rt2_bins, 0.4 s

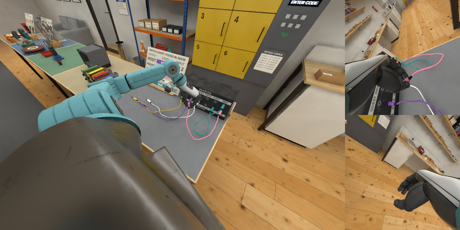R 428 -402 1123, 0 0 -100, 100 0 0, 24, tips 15 27 124, 23 66 125, 7 67 125. L 428 388 1015, 1 3 -100, -73 68 2, 7, tips 15 -36 124, 23 -58 125, 6 -58 125. Base. Head 55 48. Camera 86 64 1449, 39 54 -75, 82 -58 0

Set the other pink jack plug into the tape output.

0 128 128 128 128 128 128 190 128 128 128 128 128 128 128 128 128 169 113 123 129 126 70 255 128 128 128 128 128 128 128 128 128 128 128 128 128 128
